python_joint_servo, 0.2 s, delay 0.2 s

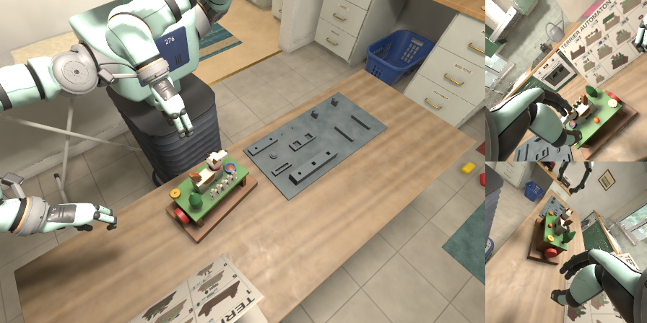R joints 45 109 -37 104 156 -71 -33, 428 -393 189, 0 0 -100, 53 85 0, 29, tips 12 18 104, 20 60 105, 5 60 105. L joints 143 21 -91 94 125 -93 133, 391 -142 268, -2 -3 -100, -100 -6 2, 35, tips 12 -16 104, 20 -63 106, 6 -63 105. Torso joints 229. Base. Camera 767 -285 699, -40 37 -84, 69 73 -1
right.servo_j([0.786, 1.906, -0.652, 1.813, 2.730, -1.233, -0.581])
right.gripper.move(0.029)
right.move_thumb(0.012, 0.018, 0.104)
right.move_index(0.020, 0.060, 0.105)
right.move_middle(0.005, 0.060, 0.105)
left.servo_j([2.492, 0.370, -1.586, 1.640, 2.185, -1.615, 2.323])
left.gripper.move(0.035)
left.move_thumb(0.012, -0.016, 0.104)
left.move_index(0.020, -0.063, 0.106)
left.move_middle(0.006, -0.063, 0.105)
torso.move(0.229)
base.move(0.000, 0.000, 0.000)

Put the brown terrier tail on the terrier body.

finish()
